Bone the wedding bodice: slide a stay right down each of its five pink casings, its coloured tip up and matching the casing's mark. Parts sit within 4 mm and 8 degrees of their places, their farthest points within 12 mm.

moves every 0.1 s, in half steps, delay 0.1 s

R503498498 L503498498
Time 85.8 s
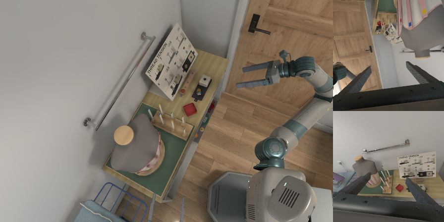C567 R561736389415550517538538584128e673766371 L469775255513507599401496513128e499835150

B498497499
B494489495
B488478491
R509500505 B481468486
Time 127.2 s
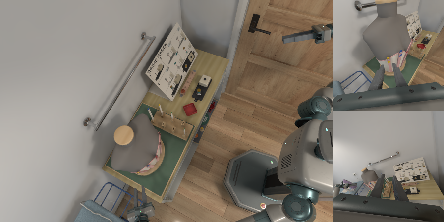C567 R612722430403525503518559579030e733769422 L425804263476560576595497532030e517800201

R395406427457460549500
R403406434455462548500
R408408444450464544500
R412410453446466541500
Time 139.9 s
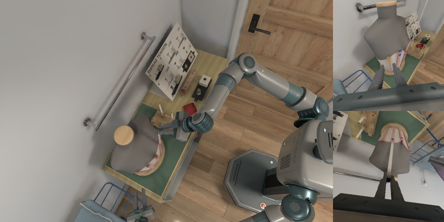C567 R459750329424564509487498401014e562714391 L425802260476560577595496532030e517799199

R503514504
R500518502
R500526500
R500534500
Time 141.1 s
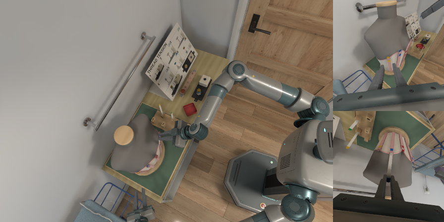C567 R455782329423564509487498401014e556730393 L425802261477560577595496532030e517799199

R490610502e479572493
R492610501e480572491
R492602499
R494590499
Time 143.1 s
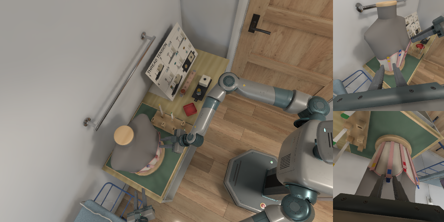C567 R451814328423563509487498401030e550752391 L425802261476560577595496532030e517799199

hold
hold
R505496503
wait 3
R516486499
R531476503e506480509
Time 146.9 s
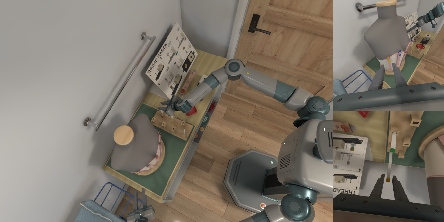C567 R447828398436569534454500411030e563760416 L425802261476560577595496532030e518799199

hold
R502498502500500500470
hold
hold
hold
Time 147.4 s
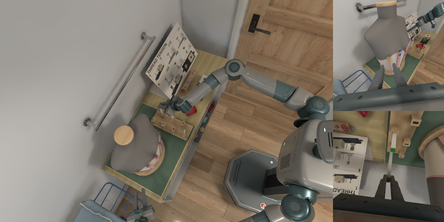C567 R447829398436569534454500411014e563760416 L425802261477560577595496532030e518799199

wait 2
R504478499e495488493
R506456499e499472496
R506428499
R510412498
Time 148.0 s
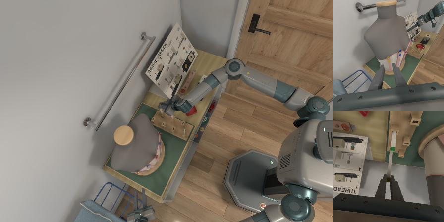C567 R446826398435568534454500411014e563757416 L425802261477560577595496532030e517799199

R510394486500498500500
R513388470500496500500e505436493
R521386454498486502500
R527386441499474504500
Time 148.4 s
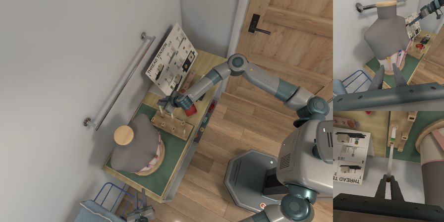C567 R447812396435569533455500411014e564748417 L425802261477560577595496532030e517800199

R531394438499464506500
R533404438499458506500e538458533
R531414440497456507500e535468531
R529422441497456505500e535468527
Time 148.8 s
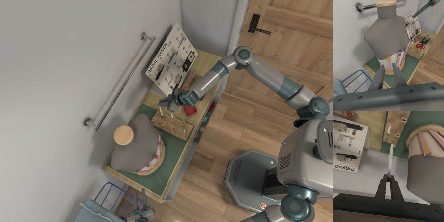C567 R452791385428567520472499404014e570738421 L425802260477560577595496532030e518799199

R527426441497456507500
R527426437497456507500
R524426433497456507500
R521426428497456507500
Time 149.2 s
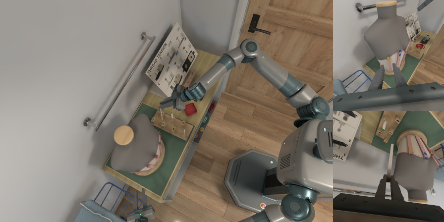C567 R456778374423564500498497400014e577733426 L425802261477560577595496532030e517799199

R511434415497458507500
R501444405497462507500e480490475
R490466412499474504500
R485484431
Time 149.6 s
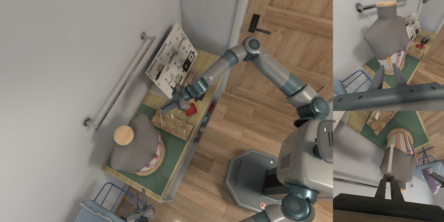C567 R458766360424561479523496403014e578731426 L425802261476560577595496532030e517799199

R490496461
R498500484
hold
R505498503
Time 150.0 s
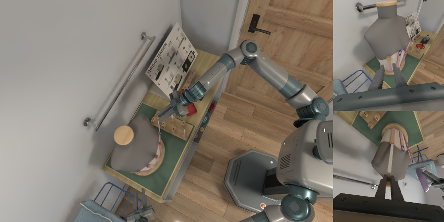C567 R456765351425561475529496404014e574729422 L425802260477560577595496532030e517799199

hold
hold
R502502500
R502504502
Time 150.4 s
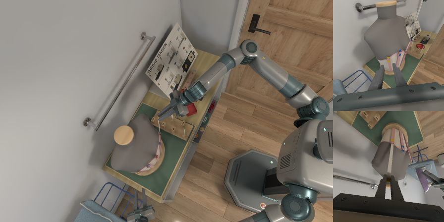C567 R456765351424560475529496404014e574730422 L425802261476560577595496532030e517799199

R501508504
R501510504
R501514504
R502520502
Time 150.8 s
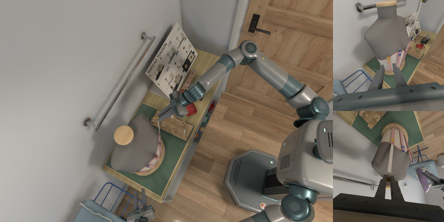C567 R455766351425561475529496404014e573730422 L425802260476560577595496532030e517799199

R502528500
R500538498
R497556496
R495576495e481540495
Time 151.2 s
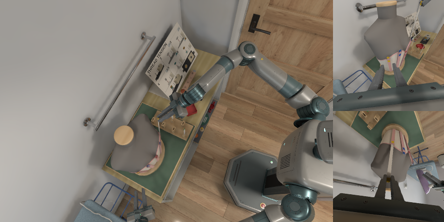C567 R455771351424561475529496404014e573733422 L425802261476560577595496532030e517799199

R491596493
R489606494
R491612491
R491612491e478574491
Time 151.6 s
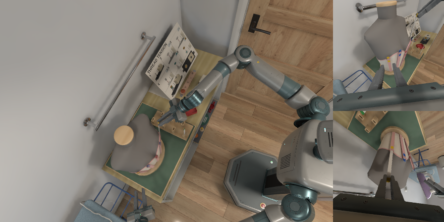C567 R453786350425561475529496404014e570741422 L425802261476560577595496532030e517799199

R491612491e480574489
R491612491e482574487
R493606493e484574486
R493594493e483568484
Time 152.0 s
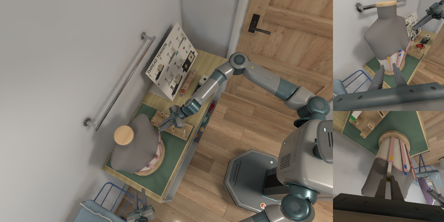C567 R450806348425561475529496404014e566754420 L425802261476560577595496532030e518799199

R495572497e490554487
R499552496e490540487 Le493502507
R500524498
R502508500
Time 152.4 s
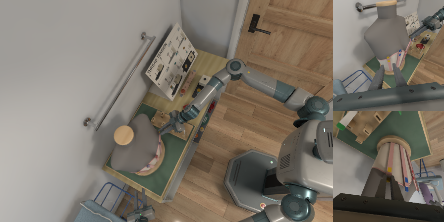C567 R449821347424560475529496404014e565764418 L425802261477560577595496532030e517800199

hold
hold
hold
hold
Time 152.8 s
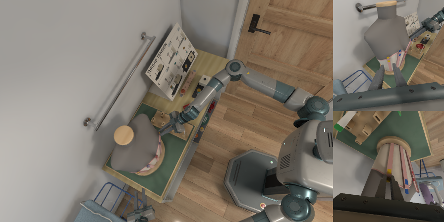C567 R449822347424560475529496404014e564765418 L425802261476560577595496532030e517800199

hold
R504500501500500500516
hold
hold
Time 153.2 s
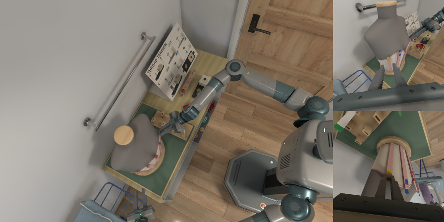C567 R449822347424560475529496404014e564765418 L425802261476560577595496532030e517800199

hold
hold
hold
R515486504
R530474509
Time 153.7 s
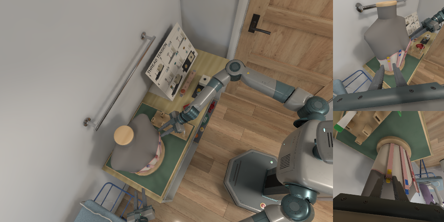C567 R449822347424560475529496404030e564765418 L425802261476560577595496532030e517800199

R551458518
R569446524
R579438528
R581436528e551458553
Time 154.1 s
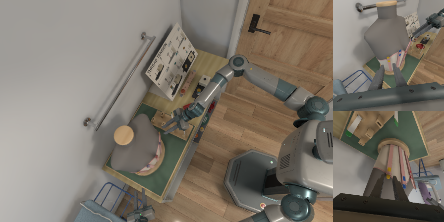C567 R457815350424560475529496404030e569762424 L425802261477560577595496532030e517800199

R572446523e543460542
R557456517
R536476511
hold
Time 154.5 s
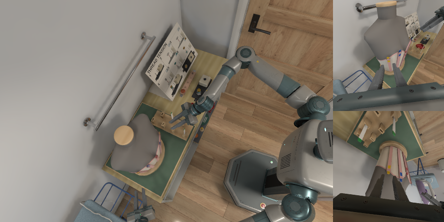C567 R469806354424560475529496404030e577755432 L425802261476560577595496532030e518799199

hold
hold
hold
R504496501
hold
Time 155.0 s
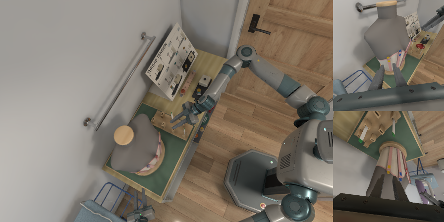C567 R470806354424560475529496404030e578754433 L425802261477560577595496532030e518799199

hold
hold
hold
hold
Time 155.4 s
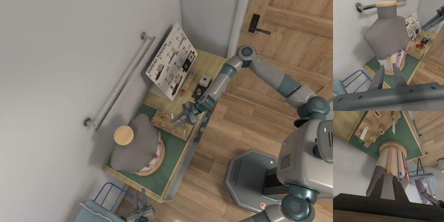C567 R470805354424560475529496404030e578754433 L425802261476560577595496532030e518799199

hold
hold
hold
hold
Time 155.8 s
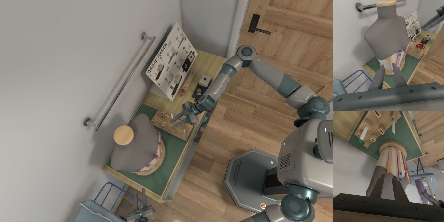C567 R470805354424560475529496404030e578754433 L425802261477560577595496532030e518799199

hold
hold
hold
hold
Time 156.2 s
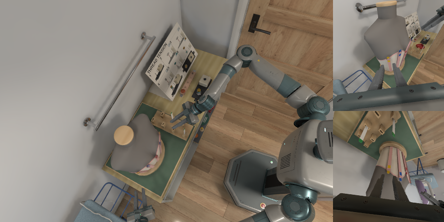C567 R470805354424560475529496404030e578754433 L425802261476560577595496532030e518799199

done
